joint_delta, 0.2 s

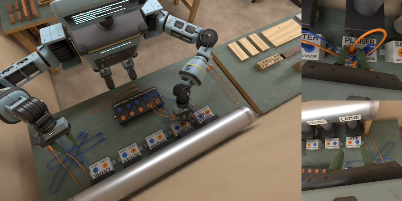R joints 125 74 -79 118 -100 75 -144, 528 -355 291, 61 10 -78, 16 -99 0, 46. L joints 114 43 -107 102 48 -55 69, 621 202 68, 61 -7 -79, -14 -99 -1, 27. Torso joints 422. Base. Camera 725 -95 935, -34 19 -92, 45 89 2

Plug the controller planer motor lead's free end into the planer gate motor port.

L500501499500500499499501 B500500500
